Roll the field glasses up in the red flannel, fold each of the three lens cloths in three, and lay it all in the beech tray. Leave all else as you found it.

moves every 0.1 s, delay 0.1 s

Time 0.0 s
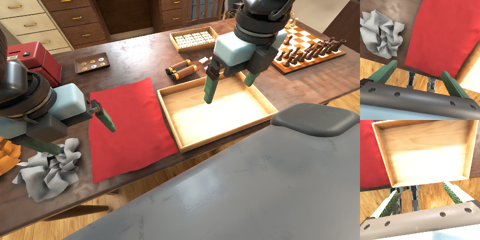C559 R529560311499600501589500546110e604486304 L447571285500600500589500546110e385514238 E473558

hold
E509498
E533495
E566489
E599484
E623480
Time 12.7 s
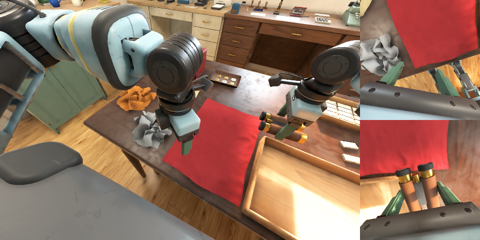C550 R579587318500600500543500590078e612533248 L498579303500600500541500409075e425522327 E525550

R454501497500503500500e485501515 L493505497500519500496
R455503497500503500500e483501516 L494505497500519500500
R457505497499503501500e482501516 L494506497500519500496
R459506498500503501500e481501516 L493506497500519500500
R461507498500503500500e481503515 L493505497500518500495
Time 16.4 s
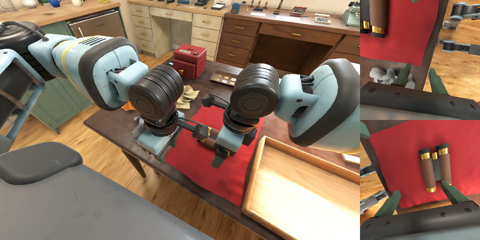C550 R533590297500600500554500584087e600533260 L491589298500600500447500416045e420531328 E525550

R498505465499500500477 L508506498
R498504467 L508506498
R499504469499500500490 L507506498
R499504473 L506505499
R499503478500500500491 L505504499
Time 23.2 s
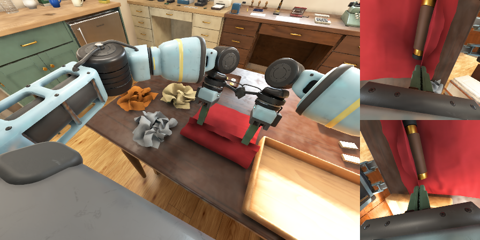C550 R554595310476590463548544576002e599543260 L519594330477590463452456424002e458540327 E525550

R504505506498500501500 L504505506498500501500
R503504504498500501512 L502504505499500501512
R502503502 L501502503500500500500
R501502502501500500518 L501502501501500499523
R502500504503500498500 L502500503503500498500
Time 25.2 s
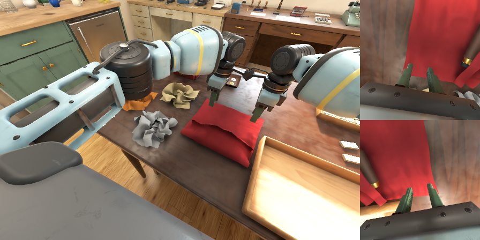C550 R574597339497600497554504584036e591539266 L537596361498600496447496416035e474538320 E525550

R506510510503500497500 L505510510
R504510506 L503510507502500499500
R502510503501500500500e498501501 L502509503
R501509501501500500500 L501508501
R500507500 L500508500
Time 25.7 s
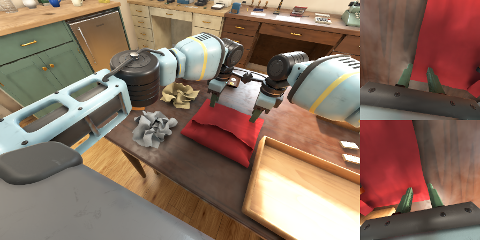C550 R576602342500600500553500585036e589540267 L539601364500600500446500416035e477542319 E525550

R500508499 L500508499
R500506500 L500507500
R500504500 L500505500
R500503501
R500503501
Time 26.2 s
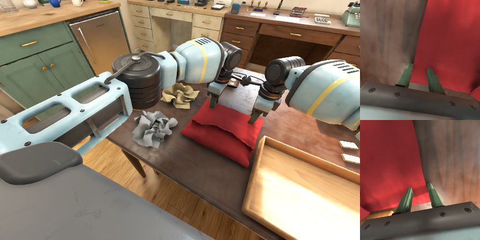C550 R576605342500600500553500584036e589542267 L539603364500600500447500416035e477543319 E525550

hold
hold
R499503499500500500493 L499505499500500500494
R499503498500500500490 L498505498500500500490
R499503498500500500492 L498505497
R499503498500500500490 L498505497499500501492
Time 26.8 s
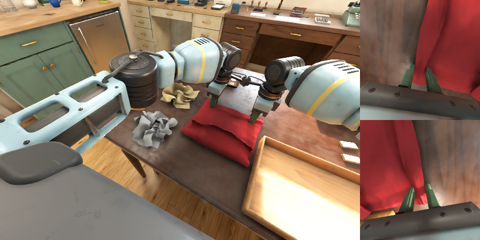C550 R575605341500600500554500584024e590542267 L539603364500600501446501416025e475543320 E525550

R498503498 L498505496
R498503498500500500495 L498505497499500500493
R498503497 L498505497
R499503497500500500496 L497505497500500500497
R499503497 L497505497
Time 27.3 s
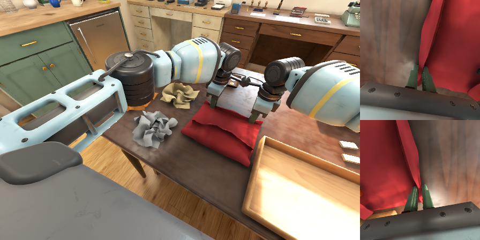C550 R574605340500600500554500584011e591542266 L538603363501600500447500416011e473542321 E525550

R499503497500500500495 L497505497
R498503497 L497505497499500501495
R498503498 L498505497
R499503499 L499505498
hold
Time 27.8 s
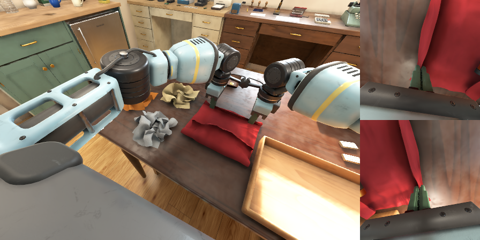C550 R574605339500600501554499584002e593541265 L537603361501600501447501415002e470542323 E525550

hold
R500496499501500500500 L499498499501500500500e496493502
R500488499502500499500 L499490499502500499500
R499477499503500498500 L499478499503500498500
R497470497503500498500 L498470497503500498500
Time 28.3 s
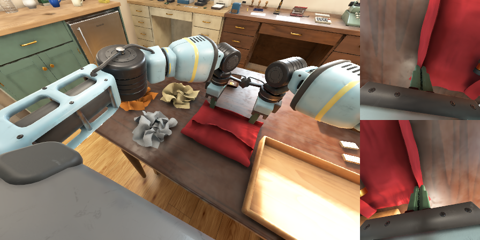C550 R573602338501600502554498584002e594540264 L537601361501600502447502416002e468539323 E525550

R494465491503500498500 L495465492503500498500
R491462485502500498500e512474489 L491462486502500498500
R487463479502500498500 L487463479502500498500
R483465474502500498500 L484465474503500498500e469475505
R481471470503500499500 L481471471503500499500
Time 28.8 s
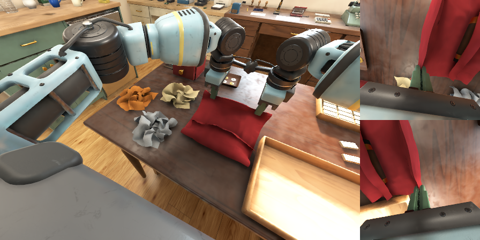C550 R569584333505600508553491584002e600529259 L533583355505600508447509416002e457529327 E525550

R480477469503500499500 L480476469502500499500
R479484467502500498500 L479483467502500498500
R478490466502500498500 L479489466502500498500
R478496466502500498500e506491492 L479496466502500498500e474491499
R479502467502500499500e503491494 L480501467503500498500
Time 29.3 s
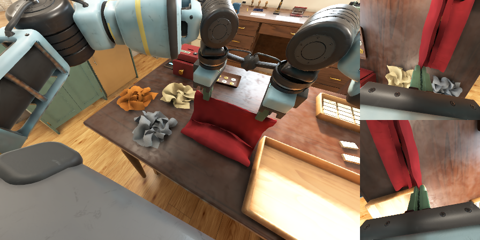C550 R558572316509599514553483583002e606521252 L522572337509599514447516417002e440521328 E525550

R479507468502500499500e504496495 L480507468503500499500
R481512470502500498500 L481512470502500499500
R483515474503500498500 L483516474502500498500
R485518477503500499500 L485519477502500498500
R487521480502500499500 L488521480503500498500
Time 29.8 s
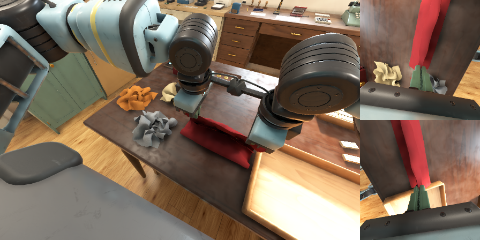C550 R547576299513597519552477582002e607519251 L511576321512597519448523418002e429520327 E525550

R490523483502500498500 L490522483503500498500
R492523487503500498500 L492522487503500498500
R493522490503500498500 L494522490503500498500e498508502
R495522492503500498500 L495522492503501499500e500507502
R497521495503500498500 L497521495503501499500
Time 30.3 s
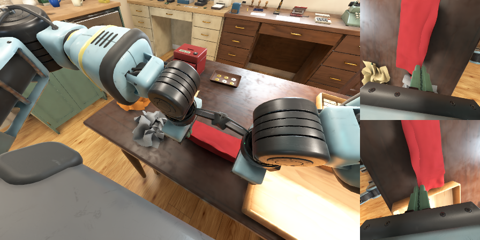C550 R542588291516596525551471581002e605525254 L506588313516596525449529419002e427525328 E525550

R500521500503500498500 L500521500503500498500
R503518505503500498500e498506503 L503518504503500498500
R504516506503500498500 L504516506503500498500
R504511506503500499500 L504512506503500498500
R503507504 L502507504
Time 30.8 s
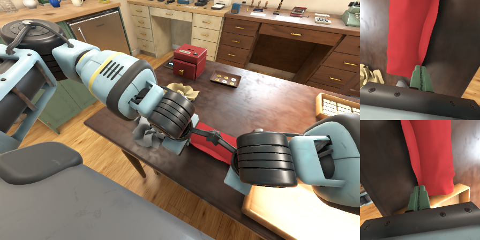C550 R543600292520593530550464579002e604530256 L507599313519593530450536421002e428532329 E525550

hold
R500500500500500499500
hold
hold
R499502498500500501510 L499502498500500500510
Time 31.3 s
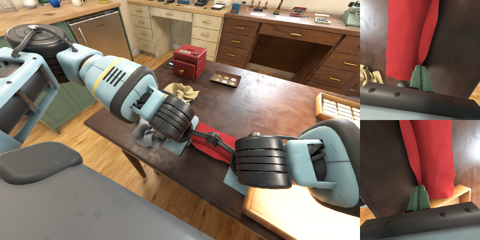C550 R543601292520593531550463578002e604530256 L507600314520593531450537422002e428532329 E525550

R497503495499500501524 L497504495499500501524
R496502493498500501500 L496503493498500501500
R495500492498500501506 L495500492498500501507
R494499491497500502500 L495498492498500502500
R494499491497500502505 L495498492497500502505
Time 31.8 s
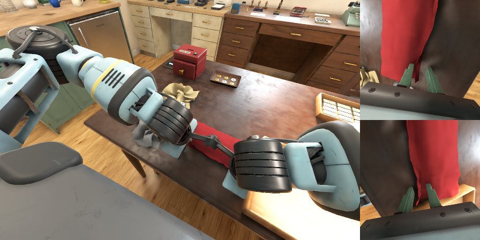C550 R542601290519594529551465579031e604531256 L505601311519594529450535421031e428533329 E525550

R496498494497500502500 L496498493496500502500
R497496496497500502508 L496496495496500502500
R499491499497500502500 L496491499497500502500
R500486502496500502508 L496486501497500502500
R501481505496500502500 L495480503496500502500
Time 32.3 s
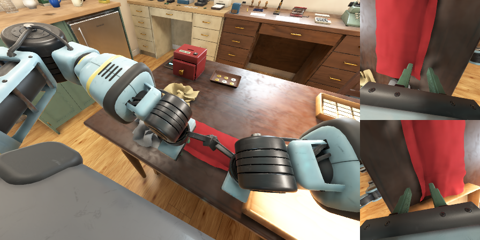C550 R539598287515596523552473581050e604530256 L503598308515596523448527419036e426530329 E525550

R502478506496500503508 L493475505496500503504
R504479508496500503500e502495496 L492476507496500503500e488484496
R504484510496500502512e502491497 L491480507496500503505
R503491512496500502500e500492499 L488485508496500502500
R501495515497500502513 L485488510496500502500
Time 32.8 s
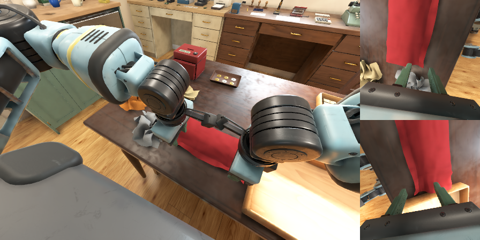C550 R541589290511598516553481583072e606526254 L499587311510598516447519417042e421524327 E525550

R499499516496500503500 L481492512496500503500
R497499517496500503512 L477493515496500503500
R494498519497500502500 L474493516496499503500
R492498519497500502513 L472493516497500502504
R492499519497500502500 L471493516497500502500
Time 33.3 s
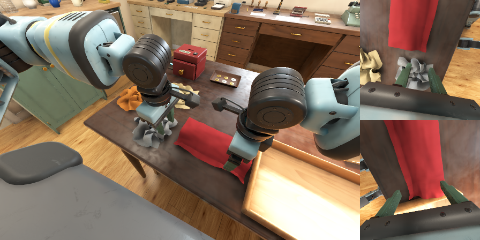C550 R539587300506599509554490584104e602527257 L487581319505600508447510416042e405525323 E525550

R492499519497500502500 L470494517497500503505
R491499518497500502500 L472495516497500503500
R491499516497500502500 L474496515497500502500e479501489
R492500514498500501500 L477497513497500502500e482499490
R493500512498500501500 L480497511498500502503
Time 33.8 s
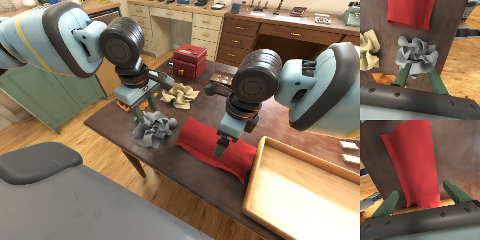C550 R535586309502600503554497584110e596528262 L473578326502600503446504416047e395526318 E525550

R495499509 L486498508498499501500
R497500506499500501500 L491499504498500501500
L496500502
hold
hold
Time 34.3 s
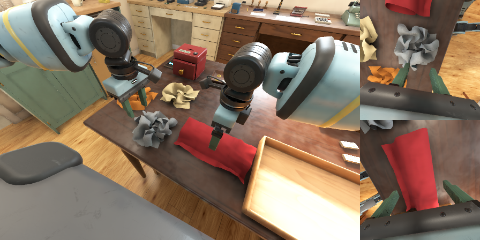C550 R533586313500600500554500584110e592529264 L466577330500600499446500416050e391526315 E525550

hold
R501505501
R502512502
R502517502e501507500
R501519502500499500500e499506501
R501520501
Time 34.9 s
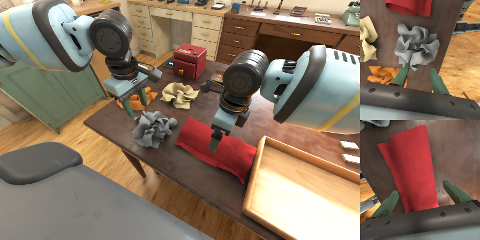C550 R533591314500600500554500584110e592532265 L466577330500600500446500416050e391526315 E525550

R500519500
R500518500
R500517500
R500513500
R500508500
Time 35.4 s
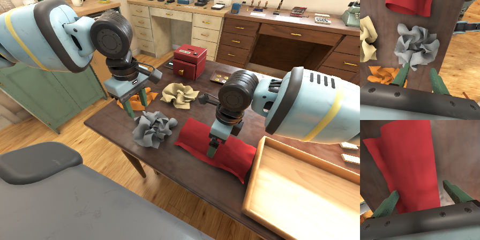C550 R534601314501600500553500585110e592537265 L466578330500600500446500416050e391526315 E525550

R500504500
hold
hold
R500500500500500501485
hold
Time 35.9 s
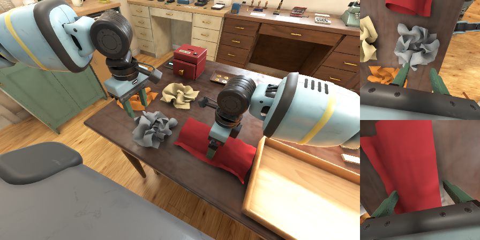C550 R534604314500600500553500585110e592538265 L466578330500600500446500416050e391526315 E525550

R501500500500500500500
hold
R500500500500500500465
hold
hold
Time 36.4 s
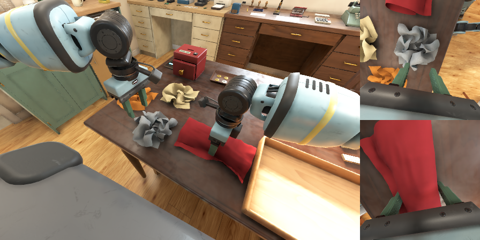C550 R534604314500600500553500585080e592539265 L466578330500600500446500416050e391526315 E525550

hold
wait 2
R499491500501500499500
R498482500
R498474501502500499500
R499470501503500498500e501480498
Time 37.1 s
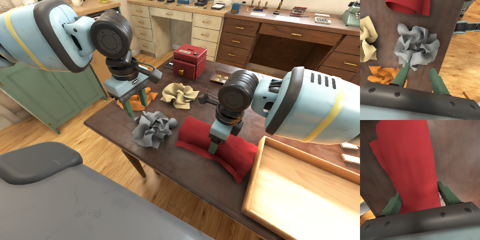C550 R533599314501600501553499585080e592537265 L466578330500600500446500416050e391526315 E525550

R501471499504500498500e501480498
R502476498503500498500e502484497
R504481496503500498500e505486495
R505485495504500497500
R508490492505500497500
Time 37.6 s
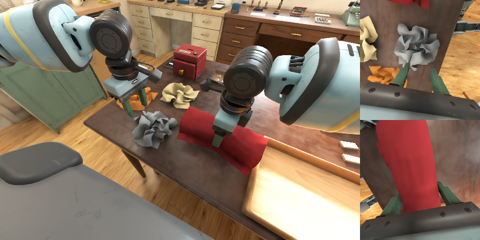C550 R534586313505600508553491584080e593527263 L466578330500600500446500416050e391526315 E525550

R511493490505500497500
R516495487504500497500
R520496485504499497500
R524497482504500497500
R528498480505500497500e525494477
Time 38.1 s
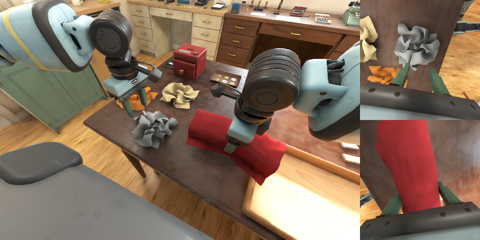C550 R544583305511598518551479583080e603524255 L466577330500600500446500416050e391526315 E525550

R531498478505500497500e527494473
R533498477505500497500e528498470
R535499476505500497500e527499467
R536501476505500497500
R537501475504500497500
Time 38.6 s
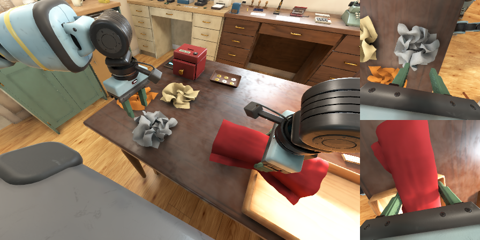C550 R562583293516595528550468581080e618523238 L466578330500600500446500416050e391526315 E525550

R537503475504500497500
R536503476505500497500
R535504476504500497500e521508453
R534504477504500497500e516506453
R532504479504500497500
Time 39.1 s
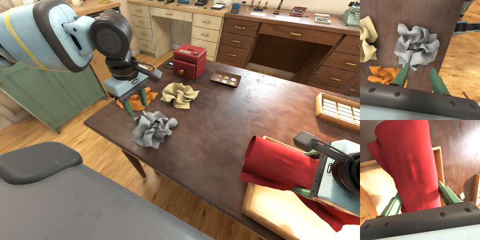C550 R580585281520592534548460578080e628527218 L466578330500600500446500416050e391526315 E525550

R529505481504500497500
R526504483504500497500 L500499500
R521503487503500498500
R511501493
hold
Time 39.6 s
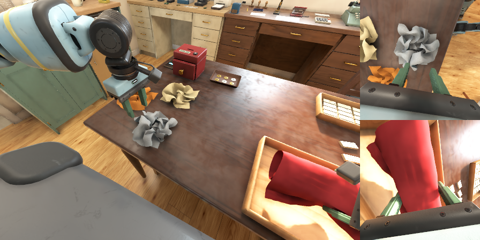C550 R593587272524588540546453575080e633532194 L466577330500600500446500416050e391526316 E525550

hold
hold
R500499500
hold
hold
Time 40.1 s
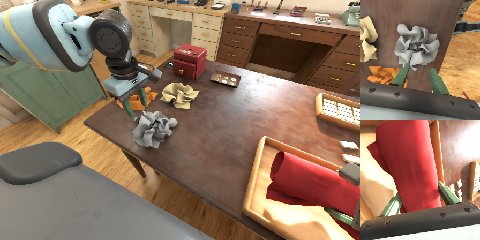C550 R593587272524588540546453575080e633532194 L466577330500600500446500416050e391526315 E525550

R500502499
R500506498498500501500
R500510495496500502500
R501512494495499503500
R501512493495499503500
R499511493494500504500
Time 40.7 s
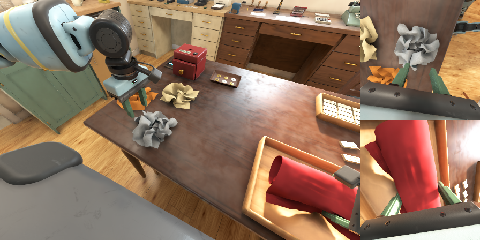C550 R594591270522591536547458578080e633534194 L466577330500600500446500416050e391526315 E525550

R498508492494500504500
R497506491494500504500
R497505489493500504500
R497505488492500505500
R496504488491500505500e500496501
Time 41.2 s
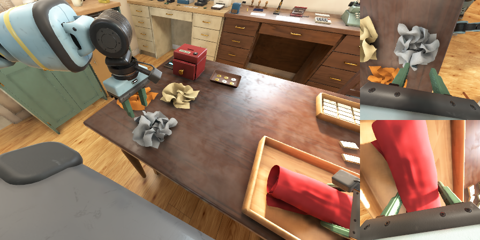C550 R593596265514596525549471582080e633535193 L466577330500600500446500416050e391526315 E525550

R495504488492500504500
R496503490493500504500
R497503491493500504500
R497503494494500504500
R497504495494500503500
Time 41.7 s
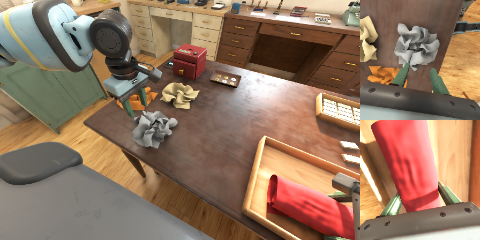C550 R590599259505599509551489585080e633534193 L466577330500600500446500416050e391526315 E525550

R498504496495500503500
R498504496496500503500
R499503497497500502500
R500501498497500501500
R500500499
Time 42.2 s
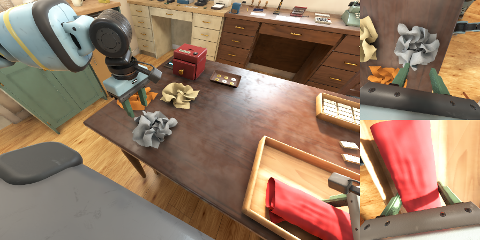C550 R589601257500600502551498586080e633535194 L466577330500600500446500416050e391526315 E525550

hold
hold
R499500499
R498500498
R498501498
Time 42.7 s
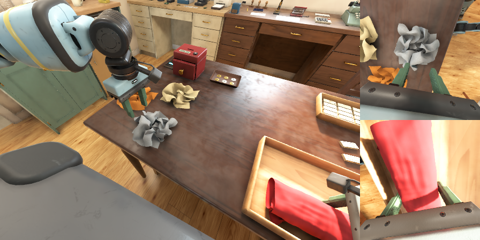C550 R589602256500600500551500586080e633535195 L466577330500600500446500416050e391526315 E525550

R499501498
R499500498
hold
hold
hold
R500501500500500500515
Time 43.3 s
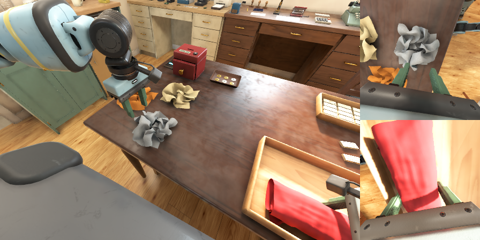C550 R589602256500600500551500586080e633535195 L466577330500600500446500416050e391526315 E525550

hold
hold
hold
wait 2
R500497500
R500490500
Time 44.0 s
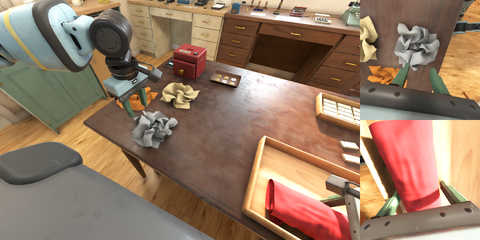C550 R589602256500600500551500586095e633535195 L466577330500600500446500416050e391526315 E525550

R500482500
R500476500
R499474501
R497477502500499500500e499489502
R493483504500498500495e499489507
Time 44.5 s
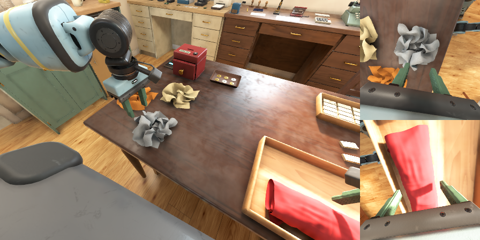C550 R588591256500600500551500586095e633532194 L466577330500600500446500416050e391526315 E525550

R488490506500496500500
R483494509500495500490
R479495512500494500500
R475496513500493500495
R472497514500491500500
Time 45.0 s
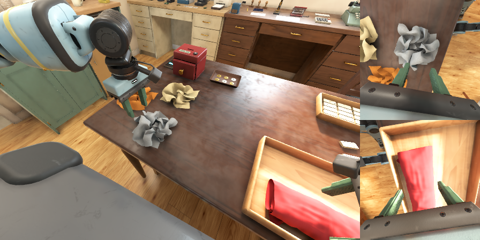C550 R578586262500600501542499591080e631527206 L466577330500600500446500416050e391526315 E525550

R470498516500490500495e490491538
R468499518500490500500e486489541
R465499519500490500495
R464500519500489500500
R463501520500488500495
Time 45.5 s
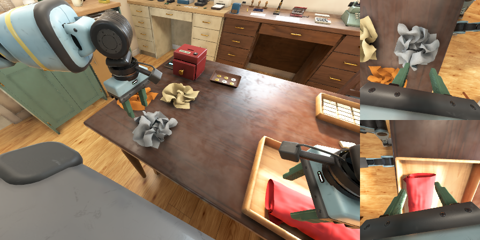C550 R563585271501600500526500597070e626523224 L466578330500600500446500416050e391526315 E525550

R462503520500488500500e476497541
R462503520500489501495e472497539
R463503519500489501500e472498535
R464504519500489500495
R465505519501489500500
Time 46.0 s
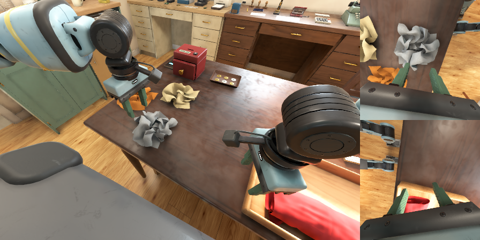C550 R542587281500600500504500600056e612522246 L466578330500600500446500416050e391526315 E525550

R466505518501490500495
R468504516500490501500
R472504515500491501495
R475504514501492500500e477502516
R478504512501493500495e478500514
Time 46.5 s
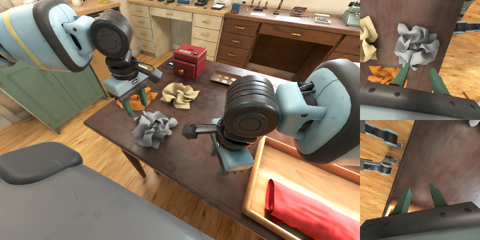C550 R525589291500600500486500599046e597524260 L466578330500600500446500416050e391526315 E525550

R482503510500495500500
R486503507500496500495
R491502505
R495501503501499500500
hold
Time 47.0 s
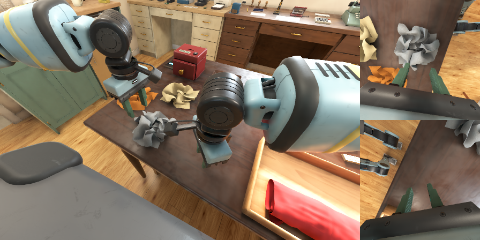C550 R518591295501600500478500598036e588525266 L466577330500600500446500416050e391526315 E525550

hold
hold
B500502500
B500507500
B500515500
B500522500
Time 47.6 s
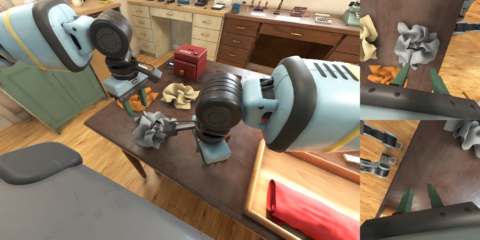C550 R517591295500600501478499598036e587525267 L466577330500600500446500416050e390526316 E525550

B500527500
B500531500
B500532500
B500531500
B500528500
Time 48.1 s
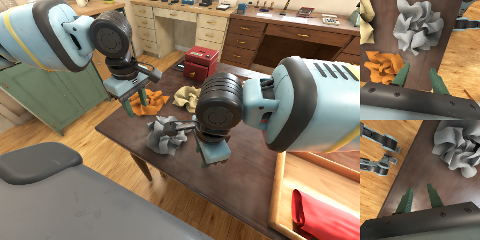C550 R517591295501600501478499598036e589525265 L466578330500600500446500416050e393526315 E525550

B500524500
B500517500
B500509500
hold
hold
